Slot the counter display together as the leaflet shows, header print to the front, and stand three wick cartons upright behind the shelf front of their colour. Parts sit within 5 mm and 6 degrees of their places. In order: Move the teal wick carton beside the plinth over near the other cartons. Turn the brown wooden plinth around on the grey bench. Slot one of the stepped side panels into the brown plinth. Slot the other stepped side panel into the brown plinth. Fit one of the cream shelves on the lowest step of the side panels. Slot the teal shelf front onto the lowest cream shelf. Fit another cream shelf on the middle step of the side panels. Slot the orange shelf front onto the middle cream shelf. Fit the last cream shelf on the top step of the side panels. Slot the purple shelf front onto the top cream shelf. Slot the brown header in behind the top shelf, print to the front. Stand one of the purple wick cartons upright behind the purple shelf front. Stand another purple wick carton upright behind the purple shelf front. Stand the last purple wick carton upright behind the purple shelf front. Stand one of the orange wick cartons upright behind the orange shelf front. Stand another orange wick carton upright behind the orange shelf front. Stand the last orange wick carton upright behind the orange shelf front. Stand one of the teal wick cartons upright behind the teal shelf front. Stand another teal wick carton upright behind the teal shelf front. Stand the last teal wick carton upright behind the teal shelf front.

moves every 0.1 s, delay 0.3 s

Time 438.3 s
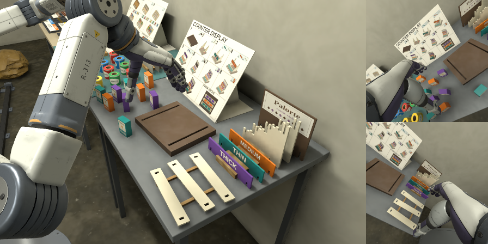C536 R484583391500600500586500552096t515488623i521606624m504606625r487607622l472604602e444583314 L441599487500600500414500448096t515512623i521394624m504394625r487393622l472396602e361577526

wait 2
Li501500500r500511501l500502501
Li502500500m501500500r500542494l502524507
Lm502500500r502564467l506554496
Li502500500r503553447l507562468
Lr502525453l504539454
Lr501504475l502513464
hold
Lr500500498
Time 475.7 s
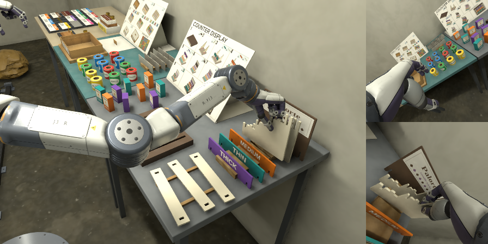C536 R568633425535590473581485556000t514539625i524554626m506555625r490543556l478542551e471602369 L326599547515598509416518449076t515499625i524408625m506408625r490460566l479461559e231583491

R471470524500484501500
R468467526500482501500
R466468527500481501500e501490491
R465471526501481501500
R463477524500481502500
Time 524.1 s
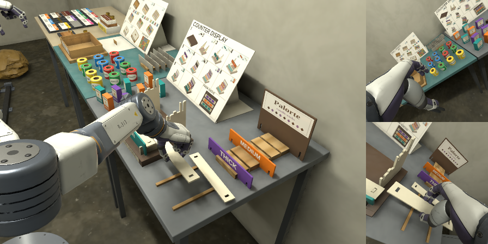C536 R494642401501600500585499552029t515525624i524569625m506569625r490543556l478542551e448573312 L326599546515598509416518449076t515499625i524408625m506408625r490460566l479461559e231583491

R474492552
R474492552e528538559
R474493552500499500500e524531562
R475495551e518527564
R484503545e511524555
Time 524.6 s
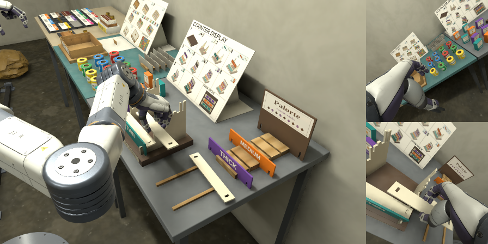C536 R478633427500600500584500554029t515525624i524569625m506569625r490543556l478542551e462590329 L326599546515598509416518449076t515499625i524408625m506408625r490460566l479461559e231583491

R494512537e505518541
R502518523
R505516510
R504510502
hold
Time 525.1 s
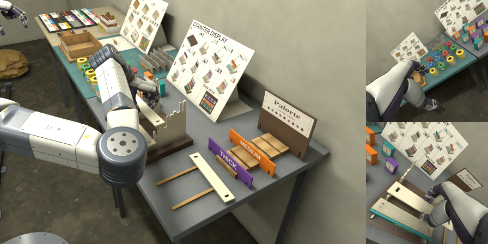C536 R468633450500600500583500555029t515525624i524569625m506569625r490543556l478542551e470603357 L326599547515598509416518449076t515499625i524408625m506408625r490460566l479461559e231583491

hold
hold
R501503502t500517496i499490498
R502506503
R502506502500499501500
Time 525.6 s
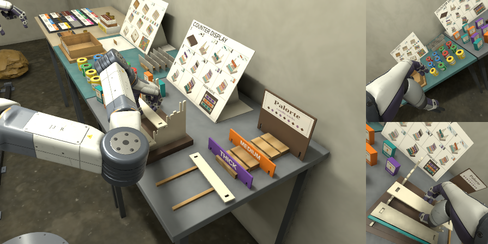C536 R470637453500600500583500555029t515525624i524569625m506569625r490543556l478542551e470605359 L326599546515598509416518449076t515499625i524408625m506408625r490460566l479461559e231583491

R501505501
hold
hold
R502502499
R503502497
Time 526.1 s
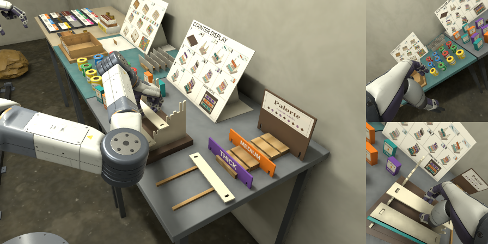C536 R471639454499600500583501556029t514524624i524568625m506568625r490543556l478542551e470605359 L326599547515598509416518449076t515499625i524408625m506408625r490460566l479461559e231583491

R504502496
R503502497
R503502497
Rt502518495m500493498
hold
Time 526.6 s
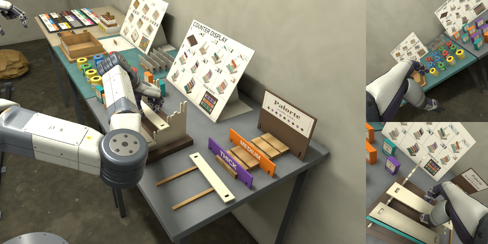C536 R471639453499600500583500556029t514524625i524568625m506568625r490543556l478542551e469605358 L326599546515598509416518449076t515499625i524408625m506408625r490460566l479461559e231583491

R501502499
R499503502
R497503505
R497502506
R497501505
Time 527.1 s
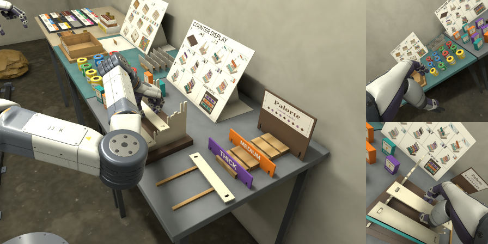C536 R471640453499600500583500556029t515524624i524568626m506568625r490543556l478542551e469605357 L326599547515598509416518449076t515499625i524408625m506408625r490460566l479461559e231583491

R497500504
R498500503
R499500502500500500500
R499500501
R500501499
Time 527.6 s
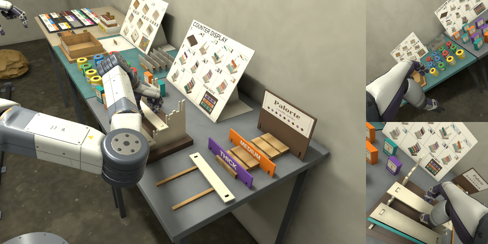C536 R470641455499600500583501556029t514524624i524568626m506568625r490543556l478542551e469606360 L326599546515598509416518449076t515499625i524408625m506408625r490460566l479461559e231583491

R502501496
R502501496
hold
hold
hold
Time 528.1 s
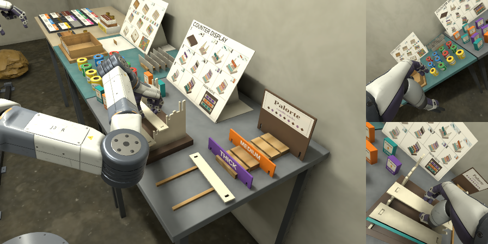C536 R471641454499600500583501555029t515524624i524568626m506568625r490543556l478542551e469606360 L326599547515598509416518449076t515499625i524408625m506408625r490460566l479461559e231583491

Rt501514497i499493498m500494498
Rt500505499i500498499m500498499
Rt500499500i500501500m500501500
Rt500497500i500503500m500503500
Rt500495500i500505500m500505500
Ri500504500
Rt500498500i500503500r500499502l500499501
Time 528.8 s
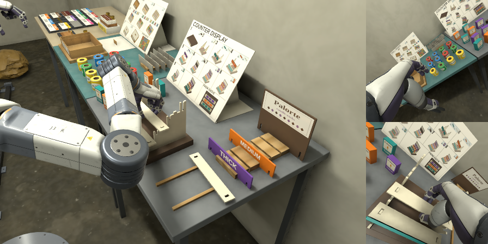C536 R471641453499600500583501556032t515523624i524569626m506570625r490543556l478542551e469606359 L326599546515598509416518449076t515499625i524408625m506408625r490460566l479461559e231583491

Rr500497503l501497503
R500499500r500499505l501498505
R500494500r500499503l500499504
R502486500r500500502l500500503
R511476498r500501504l500501503
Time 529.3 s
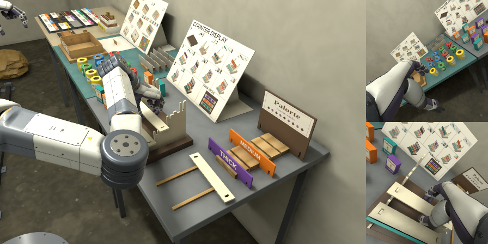C536 R471641453499600500583501556040t515519624i524574626m506574625r490541558l479540553e469606359 L326599547515598509416518449076t515499625i524408625m506408625r490460566l479461559e231583491

R522468494r500500504
R533464491l500500502
R540463489
R544466487500501499500r500499501l500500501
R547472486t500506500i500493500m500494500r500499502l501499501
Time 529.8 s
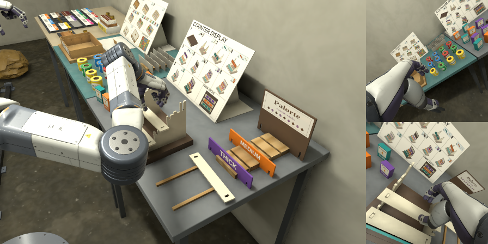C536 R475633453499600500583501556040t515519624i524574626m506574625r490541563l478540557e470603358 L326599547515598509416518449076t515499625i524408625m506408625r490460566l479461559e231583491

R550483484t500502500i500498500m500499500
R553494482501501499500t501508499i500496499m500496499r500500499l501500500e498493486
R552508481501502498500t500504500i500494500m500494500r499500500l500500501e497496484
R550518481501502498500i500495500m500495500e497499487
R548525482501502498500t500503500i500496500m500496500r500500501
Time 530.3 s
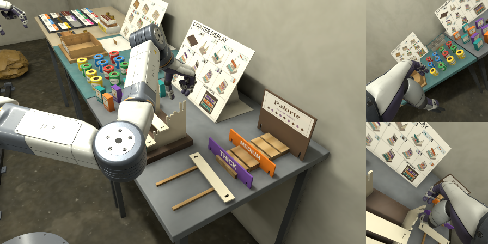C536 R500617445500600500584500555034t515522624i524570626m506571625r490540566l479539559e470597354 L326599547515598509416518449076t515499625i524408625m506408625r490460566l479461559e231583491

R547528482t500503500i500496500m500496500
R547529482t500504500m500496500
R547528482501501499500
R547528483t500506499i499497499m500497499r500500499l500500499
R546528483500501499500t500501500i500499500m500499500r500500499
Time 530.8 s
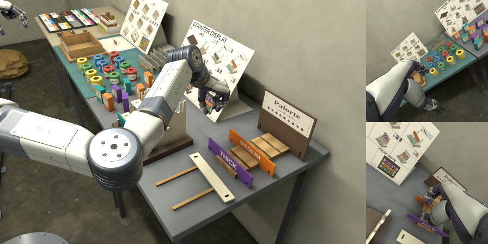C536 R525628436502600501585498553021t515528624i524564625m506564625r490540566l479539560e469596349 L326599547515598509416518449076t515499625i524408625m506408625r490460566l479461559e231583491

R543527484t500504499i500498499m500498499
R539525486t500499500i500501500m500501500r500500501
R529518491i500501500r500500501
R518511494t500498501
R508504498
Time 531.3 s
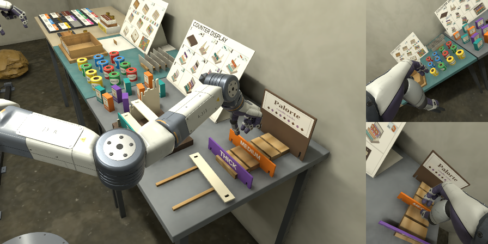C536 R548641427502600502586497552013t515533624i524561625m506561625r490540565l478539559e470601353 L326599547515598509416518449076t515499625i524408625m506408625r490460566l479461559e231583491

hold
R500500500
hold
hold
hold
R500504501
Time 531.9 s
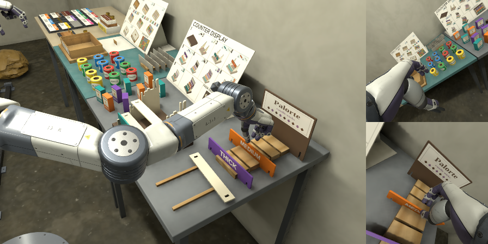C536 R555645425503600502586497552016t515531624i524562625m506562625r490540566l478539559e470602358 L326599547515598509416518449076t515499625i524408625m506408625r490460566l479461559e231583491

R501508501
R501514502
R501518502
R500517501
R500512500t500506500i500496500m500496500
hold
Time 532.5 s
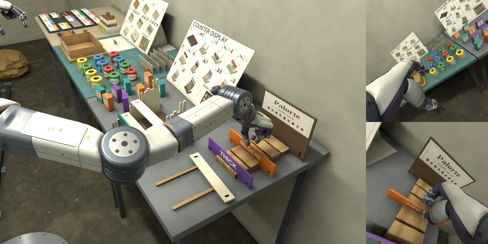C536 R555649425503600502586497551016t515531624i524562625m506562625r490540566l478539559e470604359 L326599547515598509416518449076t515499625i524408625m506408625r490460566l479461559e231583491

R501501498i500496500m500496500
Rt500505500i500496500m500496500e501495498
Rt500505500i500496500m500496500
Rt500505500i500495500m500496500
R500501501501500500500t500502499i500499500m499500500
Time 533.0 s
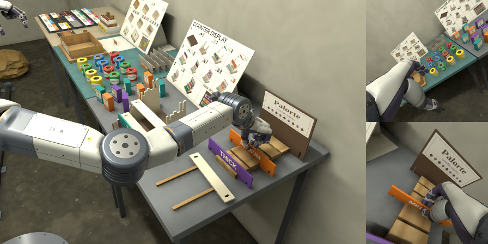C536 R555654425503600502586497552006t515537625i524558625m506558625r490540566l478539559e470605360 L326599547515598509416518449076t515499625i524408625m506408625r490460566l479461559e231583491

Rt500507497i499498499m500498499r500500499
R500501500t501513495i499496498m500496498r500500497l501501498
Rt502516494i498493497m500494497
R500499500r500500497l501501497
R500497500m499494497r500500497
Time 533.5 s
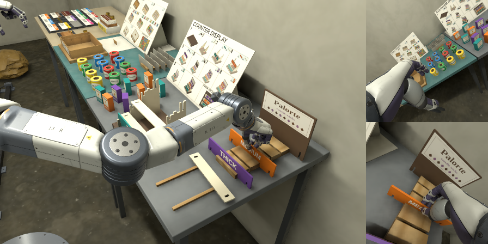C536 R556654425503600503586496551002t515539624i524556626m506556625r490540566l478539559e470604359 L326599546515598509416518449076t515499625i524408625m506408625r490460566l479461559e231583491

R500493500r500500497l500500498
R500487500r500500497l500500498
R500483500r500500497l500500498
R500484500
R500488500r500501497l500501498
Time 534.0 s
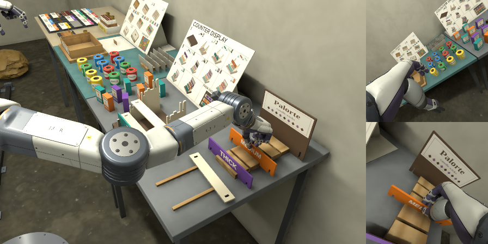C536 R556652425503600502586496551000t515540624i523556625m506556625r490540561l479540555e470604359 L326599547515598509416518449076t515499625i524408625m506408625r490460566l479461559e231583491

R500494500
hold
Rt501514495r499501499l500501498
hold
hold
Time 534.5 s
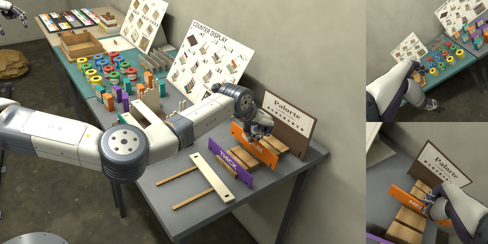C536 R555646425503600503586496551000t515540624i523556625m506556625r490541557l478541552e470602358 L326599547515598509416518449076t515499625i524408625m506408625r490460566l479461559e231583491

R496496502r500501499
R490491504
R482482508
R474474512
R467467515
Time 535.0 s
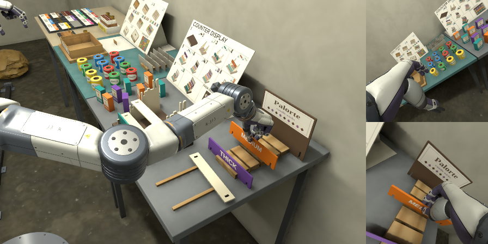C536 R555645426503600503586496551000t515540624i523556625m506556625r490542556l478542551e470602358 L326599547515598509416518449076t515499625i524408625m506408625r490460566l479461559e231583491

R462465516
R460465516500499500500
R459466516
R458467516501499500500
R457469516501499499500
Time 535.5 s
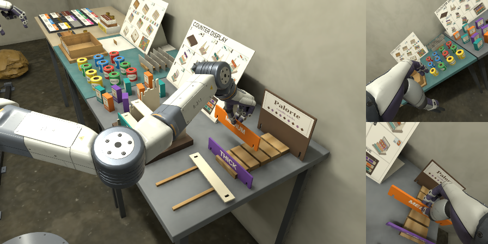C536 R539631432503600503586496551000t515540624i523556625m506556625r490542556l478542551e470598352 L326599547515598509416518449076t515499625i524408625m506408625r490460566l479461559e231583491

R457470515500498499500
R456470514500498500500
R454474514e502493505
R451480515501499500500
R448491514
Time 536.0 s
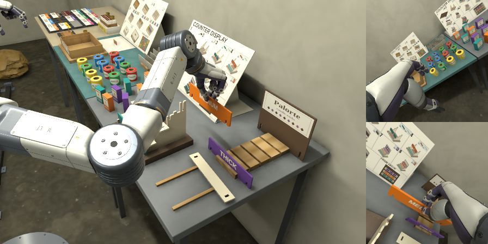C536 R518615440505600504584493553000t515540624i523556625m506556625r490542556l478542551e470595350 L326599546515598509416518449076t515499625i524408625m506408625r490460566l479461559e231583491

R447500512500499500500
R447510510500499500500
R449519508
R452525507
R453528506500499501500
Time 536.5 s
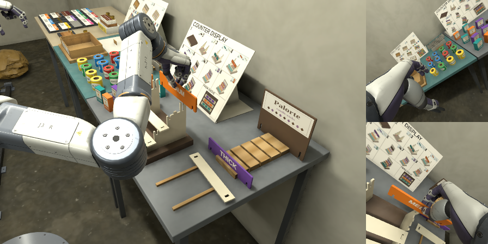C536 R492609446506600505584492554000t515540624i523556625m506556625r490542556l478542551e470594353 L326599547515598509416518449076t515499625i524408625m506408625r490460566l479461559e231583491

R458527505e500510509
R465526504e500508509
R478522502
R491518501
R498510500
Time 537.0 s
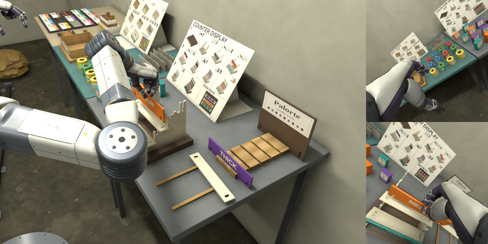C536 R469621449506600505583492555000t515540624i523556625m506556625r490542556l478542551e471599356 L326599547515598509416518449076t515499625i524408625m506408625r490460566l479461559e231583491

R500504500
hold
hold
hold
R501503500
R502507500
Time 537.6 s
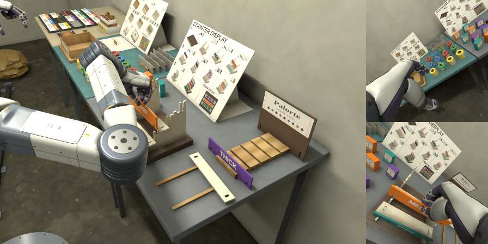C536 R465627450506600505583492555000t515540624i523556625m506556625r490542556l478542551e470601357 L326599547515598509416518449076t515499625i524408625m506408625r490460566l479461559e231583491

R502509499
R501509500t501513496r500501500
R501509501
R501509501
R501509501
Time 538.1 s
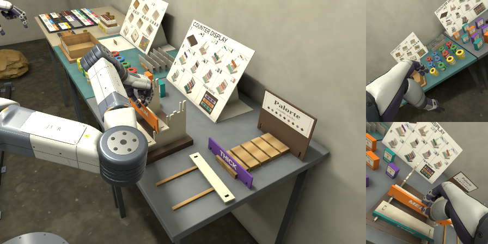C536 R466630450506600505583493555000t515540624i523556625m506556625r490542556l478542551e470602356 L326599547515598509416518449076t515499625i524408625m506408625r490460566l479461559e231583491

R501509500
R501509500
R500510500
R500510500
R500509500
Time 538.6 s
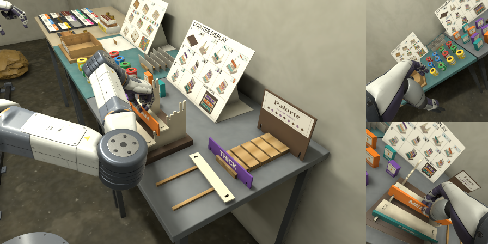C536 R466635450506600505583493555000t515540625i523556625m506556625r490543556l478542551e470603356 L326599547515598509416518449076t515499625i524408625m506408625r490460566l479461559e231583491

R500506500
hold
hold
hold
Rt501507498i500496499m500497499
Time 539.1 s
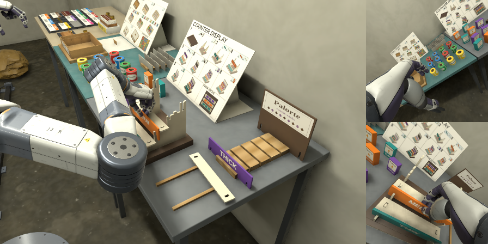C536 R466639450506600505583493555000t515540625i523556625m506556625r490543556l478542551e469605355 L326599547515598509416518449076t515499625i524408625m506408625r490460566l479461559e231583491

Rt499500500i500499500m500499500
Rt500498500i500502500m500502500
Rt500496500i500504500m500504500
Rt500493500i500507500m500507500r500499502l500499501
Rt500493499m500505500r500498504l501497503
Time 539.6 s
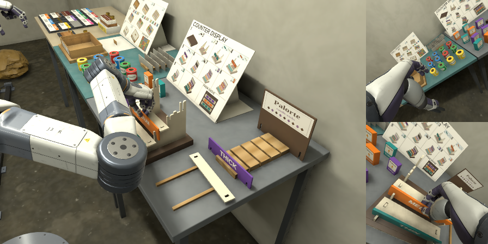C536 R466639450506600505583492555002t514539625i524556626m506556625r490543556l478542551e469605355 L326599546515598509416518449076t515499625i524408625m506408625r490460566l479461559e231583491

Rt500496500i500502500m500502500r500499503l500499504
Rr500499506l500499503
R500496500r500499505l500500506
R500490500r500499505
R503485492500501500500r500500502
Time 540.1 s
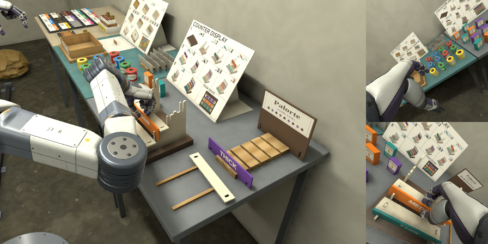C536 R466639450506600505583493555016t514532624i523562626m506562625r490541560l478540554e469605355 L326599547515598509416518449076t515499625i524408625m506408625r490460566l479461559e231583491

R509484477499502500500r500500502
R515487461499503501500
R520491452499504502500
R525498450499504502500t501489500i500511500m500511500
R532506454498503502500t501485500i500515500m500515500
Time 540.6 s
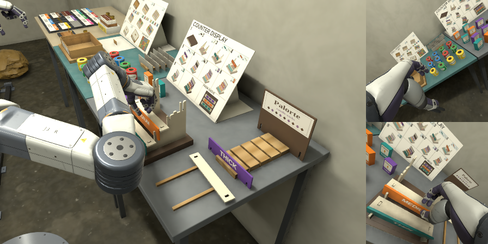C536 R469633444506600504584493554015t514532625i523562625m506562625r490540565l478540559e469602352 L326599547515598509416518449076t515499625i524408625m506408625r490460566l479461559e231583491

R538513460498502502500
R543519466499502501500
R545523471500502501500
R547525475500502501500
R548525477499502501500
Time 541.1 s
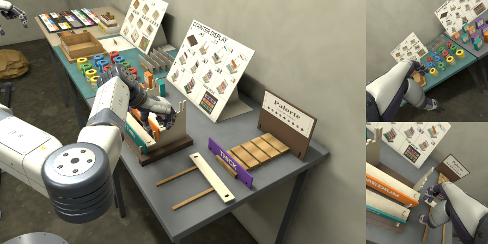C536 R484635422502600501587497549042t515518625i523576625m506576625r490540566l478540559e460587326 L326599546515598509416518449076t515499625i524408625m506408625r490460566l479461559e231583491

R547526477
R545525478499502500500
R543523479
R535519484
R524513489500501500500
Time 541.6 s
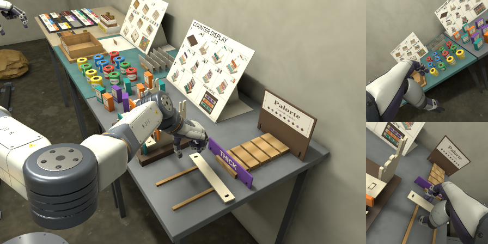C536 R505646410501600500588499547045t515517625i523576625m506577625r490540566l478540559e457582321 L326599547515598509416518449076t515499625i524408625m506408625r490460566l479461559e231583491

R513507494
R505503497
hold
R500500500
hold
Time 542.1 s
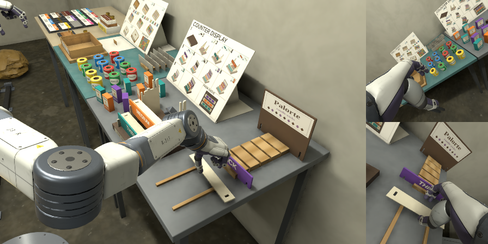C536 R520655403500600500589500545045t515517625i523576625m506577625r490540566l478540559e458585322 L326599546515598509416518449076t515499625i524408625m506408625r490460566l479461559e231583491

hold
R500503501
R500508501
R501514502
R501518502
R501516501
R500512500
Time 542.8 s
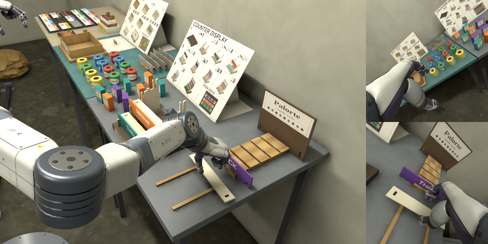C536 R521656403500600500589500545045t515517625i523576625m506577625r490540566l478540559e458585323 L326599546515598509416518449076t515499625i524408625m506408625r490460566l479461559e231583491

R500505500
Rt500507500i500495500m500495500
R501500499
R501500498t500507500i500495500
Rt500506500i500495500m500495500
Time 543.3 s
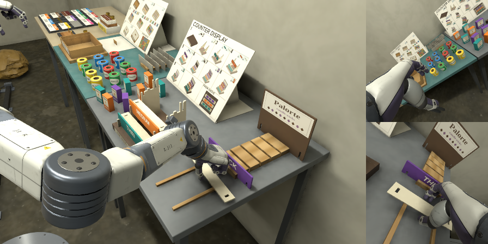C536 R521663404500600500589500545045t515517625i523576625m506577625r490540566l478540559e459588324 L326599546515598509416518449076t515499625i524408625m506408625r490460566l479461559e231583491

Rt499505500i500495500m500495500
Rt499500500i500499500
Rt500507498i500497499m500498499
Rt501515496i499495498m500496498r500500497l501500498
Rt502521494i499492498m500494497
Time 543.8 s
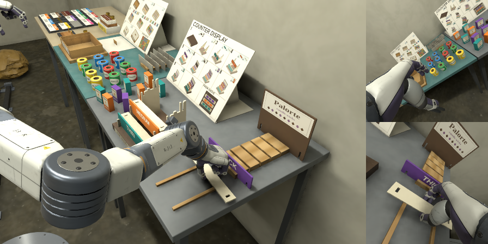C536 R521663403500600500589500545031t515524625i524570626m506570626r490540566l478540559e459587324 L326599546515598509416518449076t515499625i524408625m506408625r490460566l479461559e231583491

Rt502518495m500493497r500500497l501500497
Ri499491498m500492497r500500497
Ri499490498r500500497l501500498
Rr500500497l500500498
R500497500
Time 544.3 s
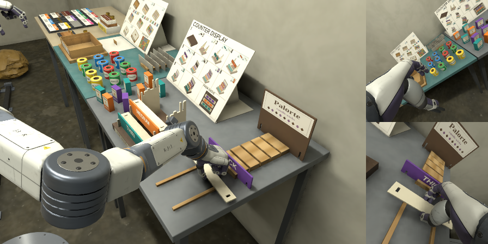C536 R521663403500600500589500545029t515526624i523570625m506571625r490540563l479540557e459587324 L326599546515598509416518449076t515499625i524408625m506408625r490460566l479461559e231583491

R500493500r500500497l500500498
R500487500
R500483500l500501498
R500485501r500501498l500501498
R500489500
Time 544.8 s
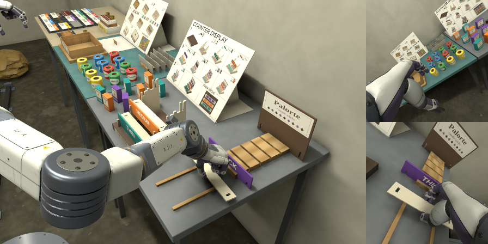C536 R521662403500600500589500545029t515526624i523570625m506570625r490540560l479540555e459587324 L326599547515598509416518449076t515499625i524408625m506408625r490460566l479461559e231583491

R500494500
Rr499501499l500501499
hold
hold
R499495502r500502500
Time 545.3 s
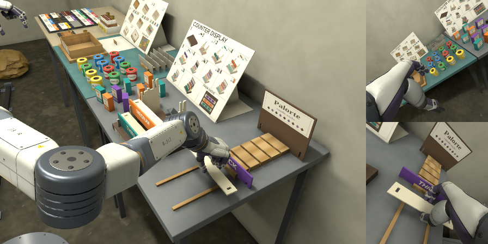C536 R521655403500600500589500545029t515526624i523570625m506570625r491541557l479541552e458585323 L326599547515598509416518449076t515499625i524408625m506408625r490460566l479461559e231583491

R496488503
R492476506
R488466509500499500500
R485456512
R483453513
R483451515500499500500
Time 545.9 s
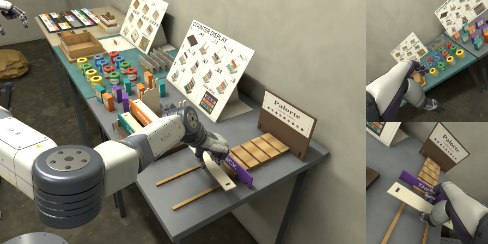C536 R520651404500600500589500545029t515526624i523570625m506570625r490543556l478542551e458584322 L326599547515598509416518449076t515499625i524408625m506408625r490460566l479461559e231583491

R481452517
R478457522500498501500
R474464527500497501500
R471475534500497501500e515513525 Le500501500
R468484539500497500500e517513531
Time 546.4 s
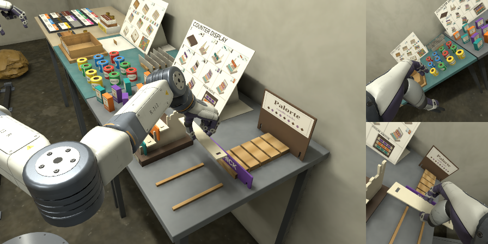C536 R511627411501600500589499546029t515526624i523570625m506570625r490543556l478542551e458583322 L326599546515598509416518449076t515499625i524408625m506408625r490460566l479461559e231583491

R467492542501496500500e517514536
R466499543501496501500
R468503543500497501500
R470506544500498500500
R472510546
